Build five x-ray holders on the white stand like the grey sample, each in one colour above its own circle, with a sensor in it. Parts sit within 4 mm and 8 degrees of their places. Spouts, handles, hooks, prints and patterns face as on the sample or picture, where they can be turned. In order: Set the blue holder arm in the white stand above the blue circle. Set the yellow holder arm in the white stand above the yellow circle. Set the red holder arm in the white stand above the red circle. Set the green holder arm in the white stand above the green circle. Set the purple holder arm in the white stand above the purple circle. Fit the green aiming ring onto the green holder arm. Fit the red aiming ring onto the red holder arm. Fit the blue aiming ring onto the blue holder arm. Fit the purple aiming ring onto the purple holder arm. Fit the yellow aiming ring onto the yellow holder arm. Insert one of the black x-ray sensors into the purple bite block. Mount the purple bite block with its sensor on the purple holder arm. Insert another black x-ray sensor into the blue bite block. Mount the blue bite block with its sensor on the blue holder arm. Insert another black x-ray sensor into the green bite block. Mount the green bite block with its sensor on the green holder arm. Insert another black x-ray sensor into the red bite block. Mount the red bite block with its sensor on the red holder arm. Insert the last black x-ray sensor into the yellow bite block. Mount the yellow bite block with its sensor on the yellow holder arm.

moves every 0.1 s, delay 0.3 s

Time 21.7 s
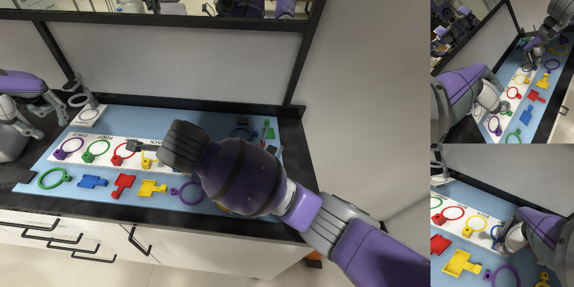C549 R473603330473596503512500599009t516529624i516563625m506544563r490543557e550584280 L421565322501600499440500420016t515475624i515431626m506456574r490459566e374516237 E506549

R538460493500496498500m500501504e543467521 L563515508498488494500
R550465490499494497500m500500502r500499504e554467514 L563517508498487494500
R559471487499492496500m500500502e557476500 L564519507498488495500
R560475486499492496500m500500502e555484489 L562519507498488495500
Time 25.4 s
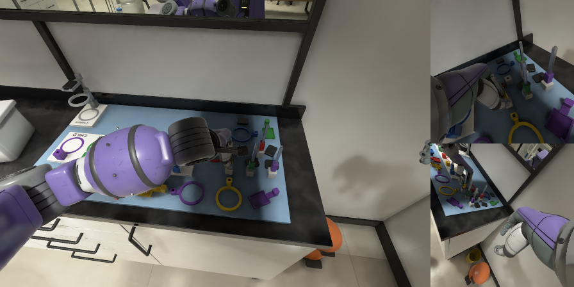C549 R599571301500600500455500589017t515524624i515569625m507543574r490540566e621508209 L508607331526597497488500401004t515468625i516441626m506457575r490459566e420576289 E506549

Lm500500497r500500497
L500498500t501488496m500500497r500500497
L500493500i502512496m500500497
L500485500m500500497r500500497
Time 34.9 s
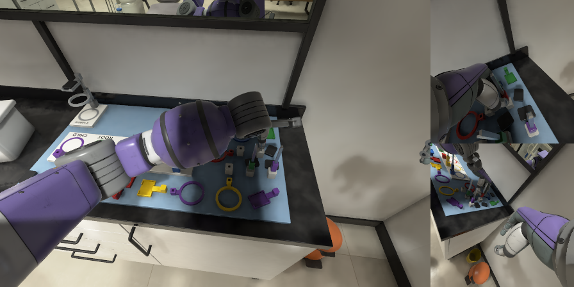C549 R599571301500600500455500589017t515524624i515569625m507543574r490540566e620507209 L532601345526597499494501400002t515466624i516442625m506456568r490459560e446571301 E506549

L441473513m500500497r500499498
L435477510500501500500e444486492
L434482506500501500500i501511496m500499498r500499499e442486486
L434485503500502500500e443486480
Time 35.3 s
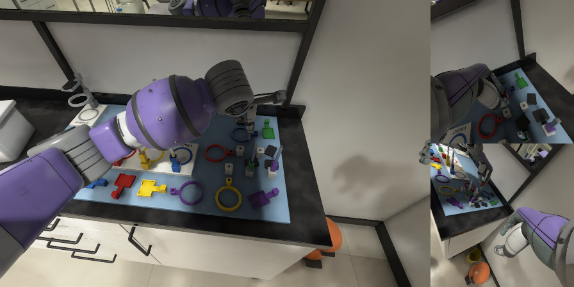C549 R599571301499600500455499589017t515524624i515569625m507543574r490540566e620508209 L516589350525597499493500400002t516466624i516442625m506456565r490458557e433565302 E506549

L433489499e445486473
L433493497
L433496494499501501500
L433499491
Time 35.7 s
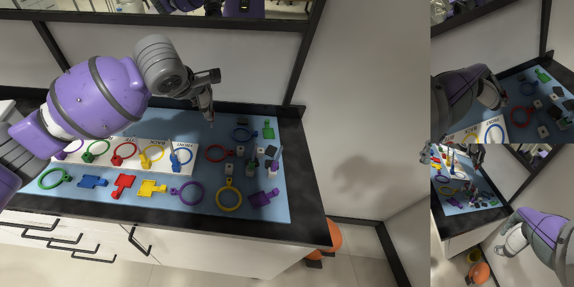C549 R599571301499600500455499589017t515524624i515569625m507543574r490540566e620508209 L488582351526597498491501400002t516466624i516442625m506455564r490457556e409559294 E506549

L433502488
L433506485500501500500
L436511482
L437515480500501500500
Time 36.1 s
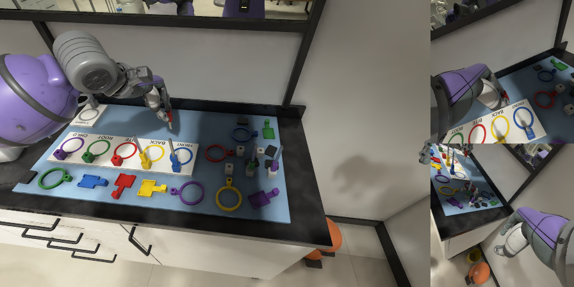C549 R599571301499600500455499589017t515524624i515569625m507543574r490540566e621508209 L461582348525597498490500400002t516466624i516442625m506455564r490457556e389552277 E506549

R500500500 L444521480499501500500
L453525482
L470524487
L485518493
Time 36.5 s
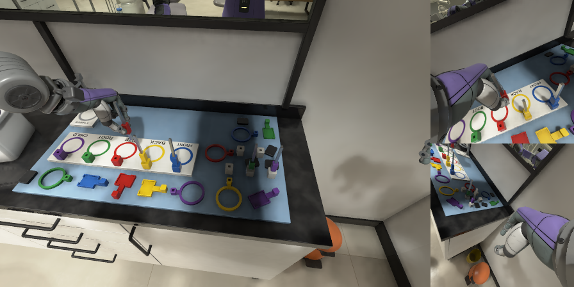C549 R599571301499600500455499589017t515524624i515569625m507543574r490540566e621508209 L436588340525597497488500401002t516466624i516442625m506455564r490457556e376537256 E506549

L495511498
hold
hold
hold
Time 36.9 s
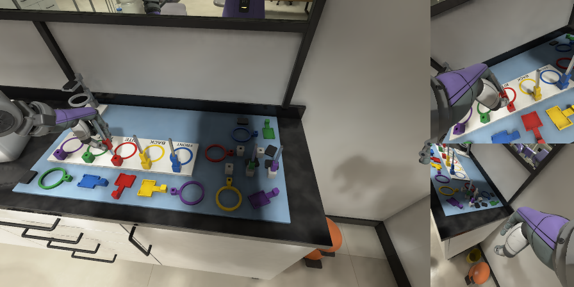C549 R599571301499600500455500589017t515524624i515569625m507543574r490540566e621508209 L427595336525597497488500401002t516466624i516442625m506455564r490457556e374531251 E506549

hold
L502500500
L502501499
L502503499
L500505500
L500506500
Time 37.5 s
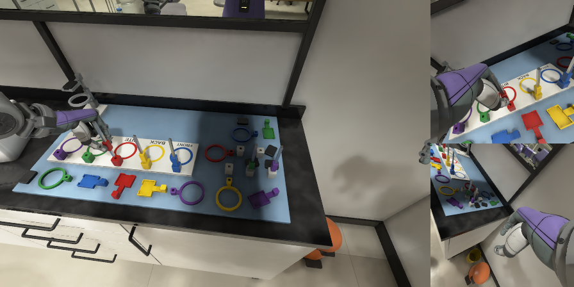C549 R599571301500600500455500589017t515524624i515569625m507543574r490540566e621508209 L427596336525597497488500401002t516466624i516442625m506455564r490457556e374531251 E506549

L500505500
L500505500
L500505500
L500505500
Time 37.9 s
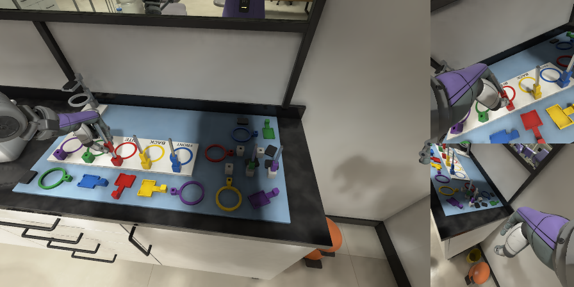C549 R599571301500600500455500589017t515524624i515569625m507543574r490540566e621508209 L428598336525597497488500401002t516466624i516442625m506455564r490457556e374532251 E506549

L500505500
L500506500
L500506500
L500505500
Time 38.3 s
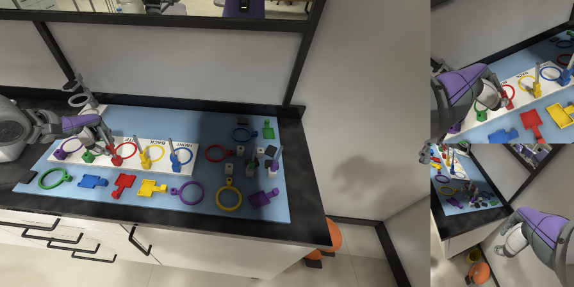C549 R599571301500600500455500589017t515524624i515569625m507544574r490540566e621508209 L428599336525597497488500401002t516466624i516442625m506455564r490457556e374533252 E506549

L500505500
L500506500
L500506500
hold
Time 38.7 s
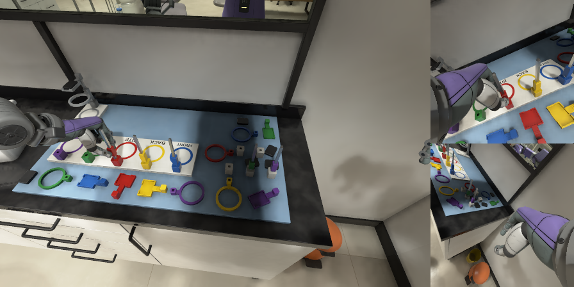C549 R599571301500600500455500589017t515524624i515569625m507543574r490540566e621508209 L428602336525597497488500401002t516466624i516442625m506455564r490457556e375534252 E506549

hold
hold
L501501500t500494498i501506498
L501502500t501500500i500501500
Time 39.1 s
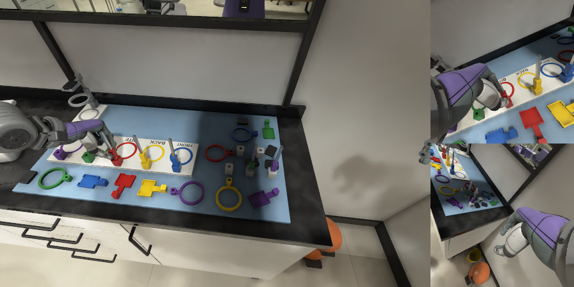C549 R599571301500600500455500589017t515524624i515569625m507543574r490540566e621508209 L428604336525597497488500401002t516466624i516442625m506455564r490457556e375535252 E506549

Lt500501500i500499500
Lt500501500i500498500
L500501500t500502500i500498500
L499499500t500503500i499497500
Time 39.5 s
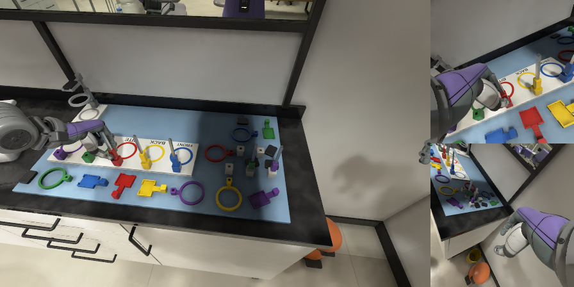C549 R599571301500600500455500589017t515524624i515569625m507543574r490540566e621508209 L428604336525597497488500401004t516467624i516441625m506455564r490457556e375535252 E506549

L498493500t500506500i499494500m500500502r500501503
L496484500t500502500i500497500m500501507r500501505
L492468500500501500500t500504500i500495500m500501504r500501505
L488455500500502500500m500502505r500501505
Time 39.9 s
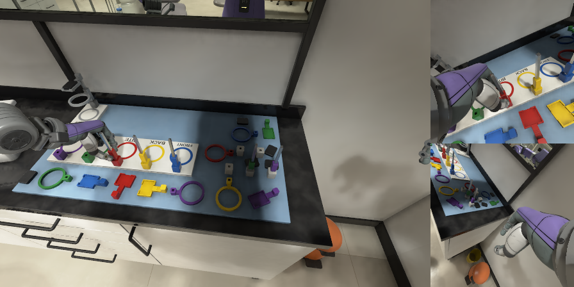C549 R599571301500600500455500589017t515524624i515569625m507543574r490540566e621508209 L427603336525597497488500401010t515471624i515437625m506455564r490458557e375535252 E506549

L487448497499505500500m500501504r500501505
L492451492497508499500m500501504
L505455490496512499500
L521462489495516499500m500499502
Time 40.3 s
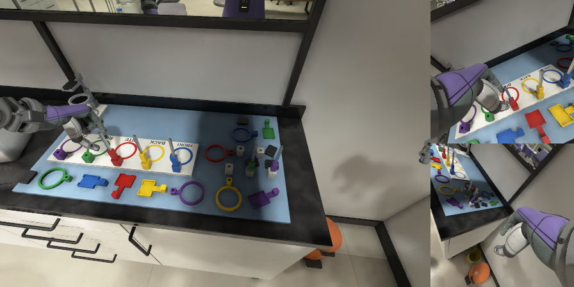C549 R599571301500600500455500589017t515524624i515569625m507543574r490540566e621508209 L423587335525597496485499401014t515474624i515432625m506457571r490459564e374526248 E506549

L542472491495519500500
L556480495497520501500e511542542
L565487500498520501500e519546554
L568491503499519501500e528540559
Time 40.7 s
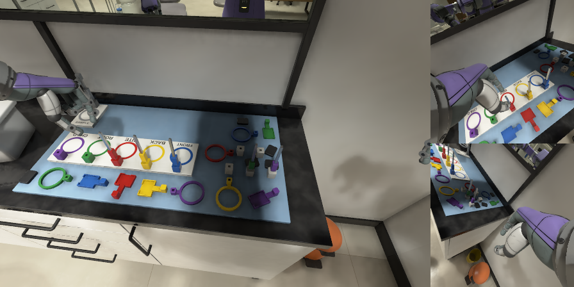C549 R599571301500600500455500589017t515524624i515569625m507543574r490540566e621508209 L431571331523596485465494407015t515474624i515432625m506457573r490459566e374528251 E506549

L568495504500519501500
L568497505501519501500
L568502506501520500500
L569503507502521499500
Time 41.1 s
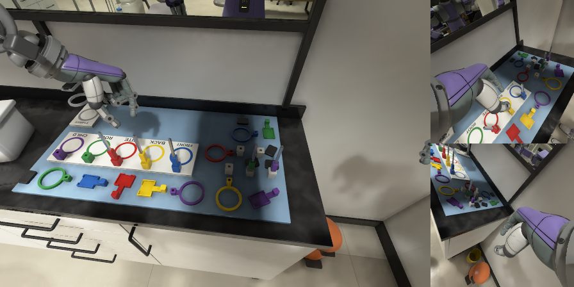C549 R599571301500600500455500589017t515524624i515569625m507543574r490540566e621508209 L454567331517596478443492418015t515474624i515432625m506457574r490459566e381541268 E506549

L569506506502523499500
L567509506502524499500
L566514505502527498500
L566520504502530497500
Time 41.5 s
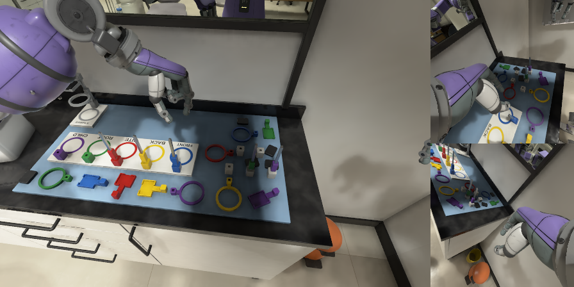C549 R599571301500600500455500589017t515524624i515569625m507543574r490540566e621508209 L486568334509597476419493441015t515474624i515432625m506457574r490459566e406552294 E506549

L560528502501531496500
L554536499500531497500
L541545495499528497500
L528549491500523498500
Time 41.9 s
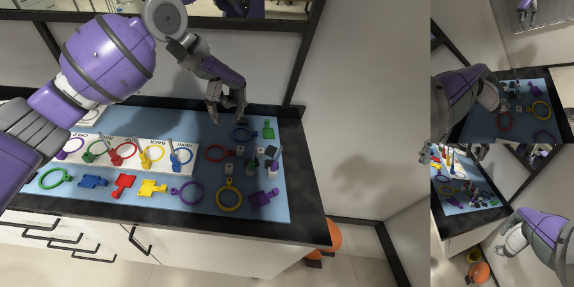C549 R599571301500600500455500589017t515524624i515569625m507543574r490540566e621508209 L512576335502597475402496479015t515474624i515432625m506457574r490459566e430556306 E506549

L514542491500514498500
L505527494
L500514497500501500500
L499505499500500500500
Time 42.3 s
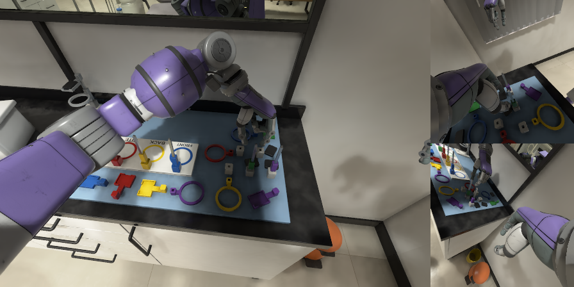C549 R599571301500600500455500589017t515524624i515569625m507543574r490540566e620508209 L524594332496597474401499511015t515474624i515432625m506457574r490459566e446561306 E506549

hold
hold
L499505499t500498500i500502500e496500500
L499512498500500499500t500497500i500503500
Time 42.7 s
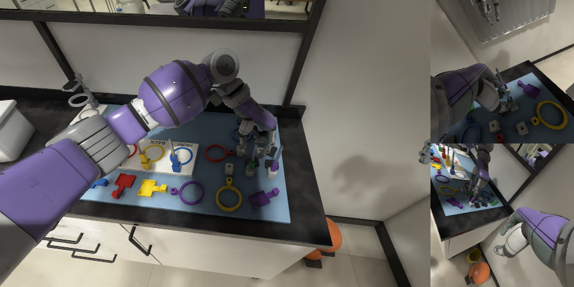C549 R599571301500600500455500589017t515524624i515569625m507543574r490540566e621508209 L524597332496597474401499512015t515474624i515432625m506457574r490459566e446563305 E506549

L499518497t501493499i501507499m500500498r500500498
L499520496t500497500i500504500m500500501r500501500
L499517496t500497500i500504500m500500501r500500501
L499513497
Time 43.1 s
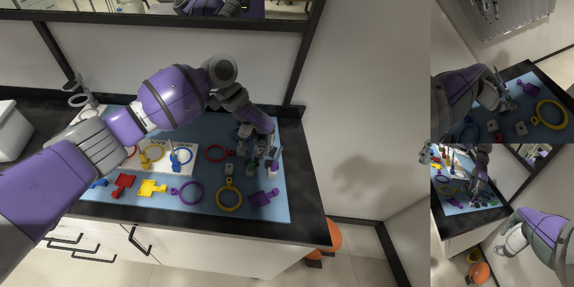C549 R599571301499600500455500589017t515524624i515569625m507543574r490540566e621508209 L524601331497597474401500512010t516471624i516435625m506457573r490459565e445565304 E506549

L500506498t499498500i500504500
Lt499497500i500504500
Li500504500
Lt500501500i500501500
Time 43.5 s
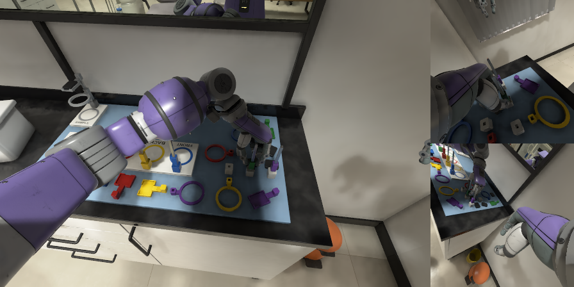C549 R599571301500600500455500589017t515524624i515569625m507543574r490540566e621508209 L524607330497597474401500512005t515468624i516439625m506457574r490459566e445567303 E506549

Lt501497499i501505498m500500499r500500499
Lt501491498i501509497m500500497r500500497
Lt501488496i502511496
Lm500500497r500500497
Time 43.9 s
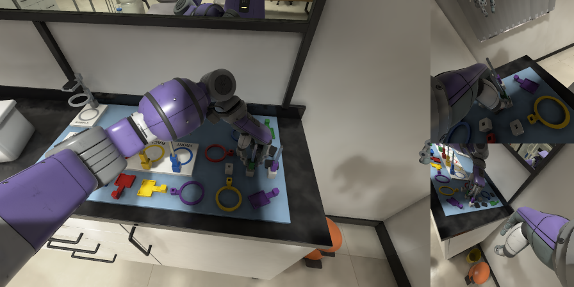C549 R599571301500600500455500589017t515524624i515569625m507543574r490540566e621508209 L524607329497597474401500512004t515468624i516441626m506457574r490459566e444568303 E506549

L500499500t501488496i502511496m500500497r500500497
L500493500m500500497
L500485501t501489497m500500497r500500497
L499476501m500500497r500499497
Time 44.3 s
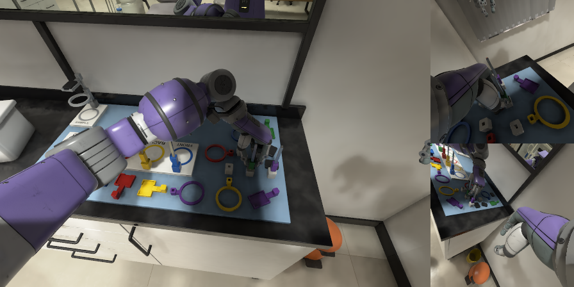C549 R599571301500600500455500589017t515524624i515569625m507543574r490540566e621508209 L524607329497597474401500512002t515466623i516442625m506456570r490459562e444568302 E506549

L495471502500498500500
L479468509500491500500m500500497r500499497
L460468516500484500500
L447471520500480500500
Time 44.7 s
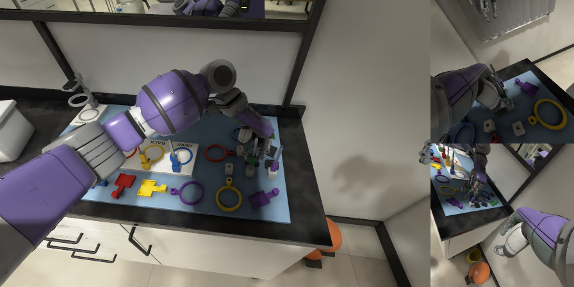C549 R599571301499600500455500589017t515524624i515569625m507543574r490540566e620508209 L523598330498597475401500511002t515466624i516442625m507456567r490459559e443564304 E506549

L442474519500478500500m500499498r500499499e448488489
L440478517499477501500
L439479515499477501500
L437482512499476500500
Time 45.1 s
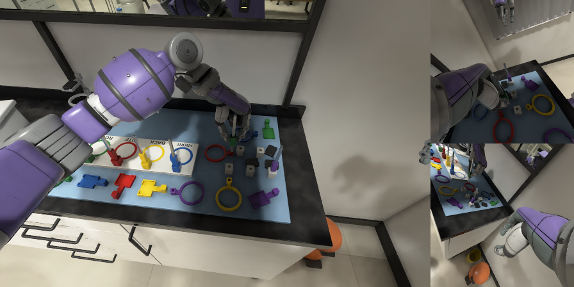C549 R599571301499600500455499589017t515524624i515569625m507543574r490540566e621508209 L504586337504597475401500485002t515466624i516442625m507456564r490458556e425561301 E506549

L435484511500476500500
L435487508500476501500
L435489506499476501500
L434492504499475500500
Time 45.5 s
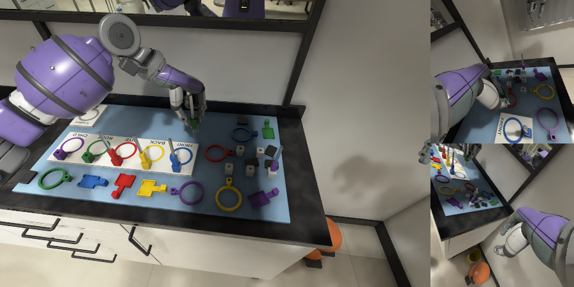C549 R599571301499600500455499589017t515524624i515569625m507543574r490540566e621508209 L479578343512597477412500453003t515466624i516442625m507455563r490457556e405556292 E506549

L434495502500475500500
L435499499500475501500e464475457
L435502497499476501500
L434507495499476500500
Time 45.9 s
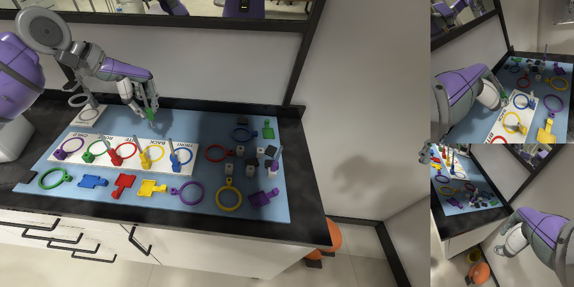C549 R599571301499600500455499589017t515524624i515569625m507543574r490540566e621508209 L452575345519597483434500425003t515466624i516442625m507455563r490457556e388550276 E506549

L436510493500477500500t502488496
L438520490500477501500
L445528489499480501500
L458535490499484500500
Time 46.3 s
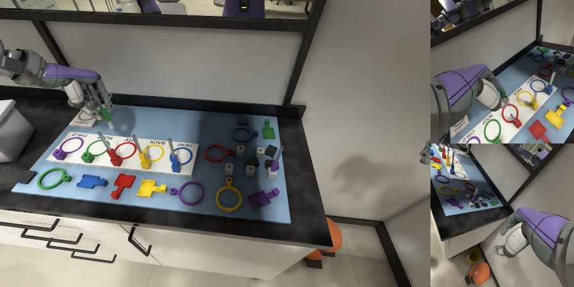C549 R599571301499600500455499589017t515524624i515569625m507543574r490540566e620507208 L425577343524596489464499407002t515466624i516442625m507455563r490457556e376536257 E506549

L472537493500490500500
L486529496500495501500
L495518499
L500508500
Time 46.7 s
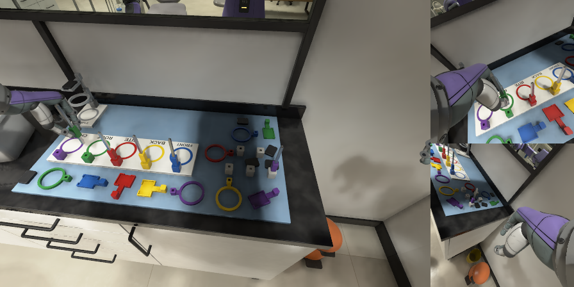C549 R599571301499600500455499589017t515524624i515569625m507543574r490540566e620507209 L407590339526596494486498401002t515466624i516442625m507455563r490457556e374525248 E506549

L500503500500500500500
hold
hold
hold
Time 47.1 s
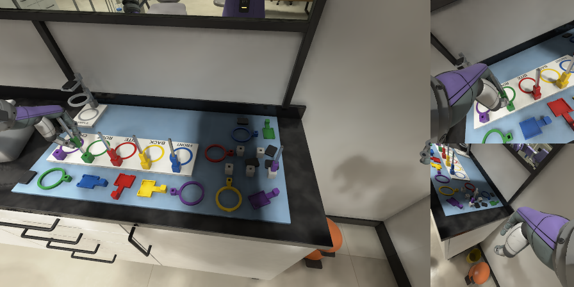C549 R599571301500600500455500589017t515524624i515569625m507543574r490540566e620507209 L406595339525597495488498401002t515466624i516442625m507455563r490457556e374526248 E506549

L501500500
L501501500
L501503500
L500505500
L500506500
L500506500
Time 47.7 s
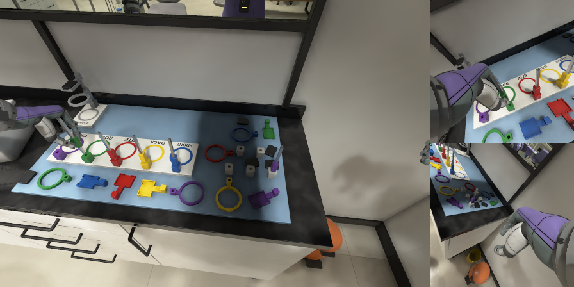C549 R599571301500600500455500589017t515524624i515569625m507543574r490540566e620507209 L406596339525597495488498401002t515466624i516442625m507455563r490457556e374526248 E506549

L500506500
L499505500
L499505500
L500505500
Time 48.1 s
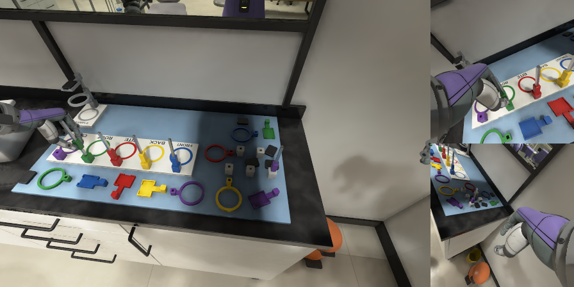C549 R599571301500600500455500589017t515524624i515569625m507543574r490540566e620507209 L406598339525597495488498401002t515466624i516442625m507455563r490457556e374527249 E506549

L501506500
L500506500
L500506500
L500505500
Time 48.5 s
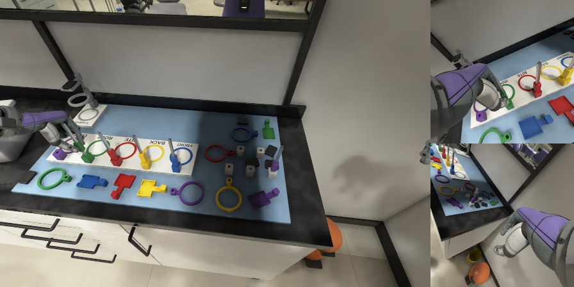C549 R599571301500600500455500589017t515524624i515569625m507543574r490540566e620507209 L406600339525597495488498401002t515466624i516442625m507455563r490457556e374529249 E506549

L500505500
L500505500
hold
hold
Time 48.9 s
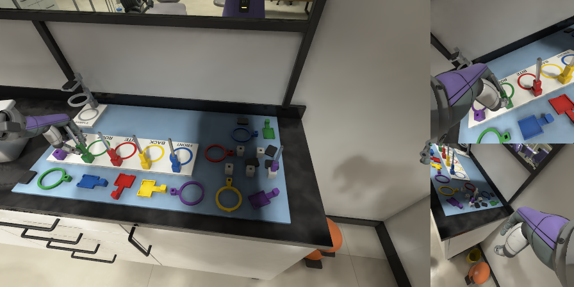C549 R599571301500600500455500589017t515524624i515569625m507543574r490540566e620507209 L406602339525597495488498401002t515466624i516442625m507455563r490457556e374530250 E506549

hold
L500501500t501494498i501506498
L500502500t500499500i500501500
L500503500t500501500i500499500
Lt500501500i500498500
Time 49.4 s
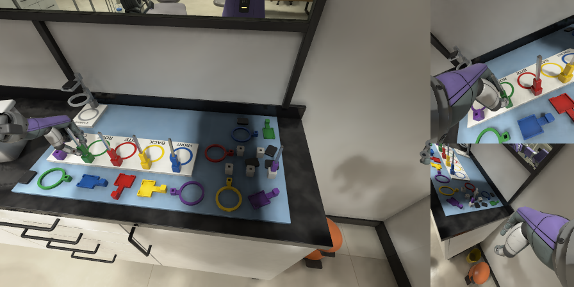C549 R599571301500600500455500589017t515524624i515569625m507544574r490540566e620507209 L406603339525597495488498401003t515466624i516442625m507455563r490457556e374530250 E506549

L500501500t500502500i500498500
L500499500t500502500i499497500
L498492501t500506500i499494500m500500502r500501504
L496483501t500503500i499496500m500501507r500502506
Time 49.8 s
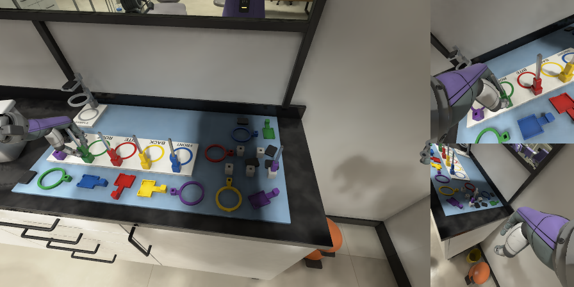C549 R599571301500600500455500589017t515524624i515569625m507543574r490540566e620507209 L406604339525597495488498401006t515468624i516440625m507455563r490457556e374530250 E506549

L492467502t500504500i500494500m500500505r500503507
L491453502500502500500i500496500m500500503r500501505
L503445499500510501500m500500502r500500504
L520445497500517502500
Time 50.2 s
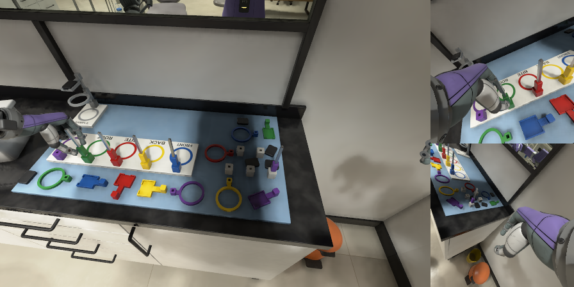C549 R599571301500600500455500589017t515524624i515569625m507543574r490540566e620507208 L404597339525597495488498401013t515473624i515434625m507456568r490459562e374527248 E506549

L542458497499521502500m500500502
L558472498499520503500m500500502
L566485501499518503500e510541535
L568489503500516503500m499500502
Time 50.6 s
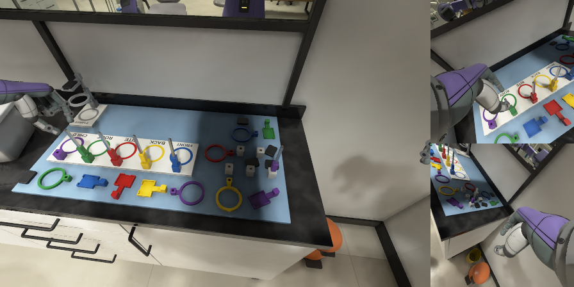C549 R599571301500600500455500589017t515524624i515569625m507543574r490540566e620507209 L411576338521597490468497405016t515474624i515431625m507456570r490459566e374526249 E506549

L571492504500515502500m499500502
L569496504500513502500
L568498504501512502500m500500502
L569498504501513502500
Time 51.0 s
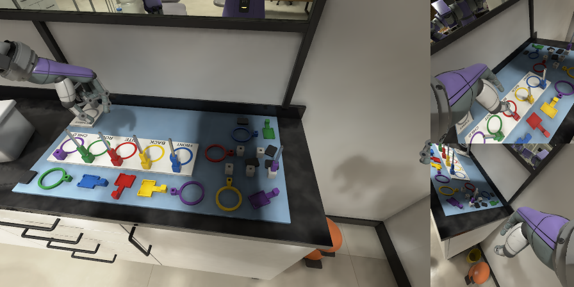C549 R599571301500600500455500589017t515524624i515569625m507543574r490540566e621507209 L439571339514598485447495415016t515474624i515431625m506456573r490459566e380542265 E506549

L569500503501513501500
L571501503500514500500
L570504502500515500500
L569505501501516500500
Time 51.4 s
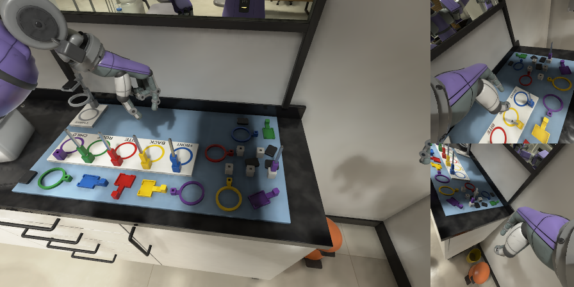C549 R599571301500600500455500589017t515524624i515569625m507543574r490540566e621507209 L467570340509598484433494426016t515474624i515431625m506456574r490459566e395552285 E506549

L569508499501517499500
L568510498500518498500e551503525
L567513496499520498500
L567516494499523497500
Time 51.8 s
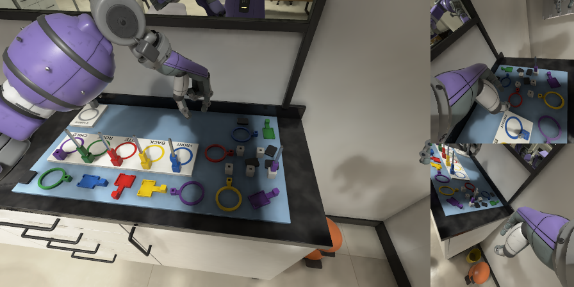C549 R599571301500600500455500589017t515524624i515569625m507543574r490540566e621507209 L495572341505598483418494443016t515474624i515431625m506456574r490459566e416555300 E506549

L564523490498527497500
L558528487498529496500
L551536483497530496500
L540540481496527496500
